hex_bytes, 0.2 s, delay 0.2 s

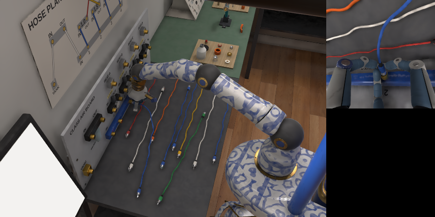R -141 1166 1142, -12 97 22, -88 0 -47, 17, tips 0 -17 131, 13 13 132, -14 -1 130. Base. Camera 2029, -1 72 69, 100 1 0

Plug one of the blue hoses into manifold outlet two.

800800800800800800C5C8008008008008008007F183880C800800800
